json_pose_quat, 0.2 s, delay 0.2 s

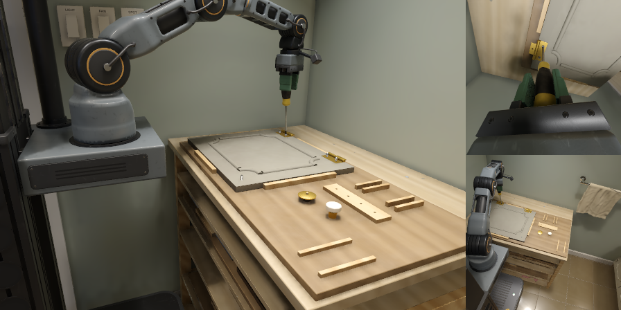R 649 167 203, 0 0 -100, -86 -52 1, 32. Base. Camera 50 -822 362, 36 87 -33, 93 -37 1
{"arm": {"position": [0.649, 0.167, 0.203], "rotation": [0.002, 0.870, -0.492, -0.001], "gripper": 0.032}, "base": [0.000, 0.000, 0.000]}

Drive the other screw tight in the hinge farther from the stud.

{"arm": {"position": [0.651, 0.167, 0.201], "rotation": [0.007, 0.559, -0.829, -0.002], "gripper": 0.001}}
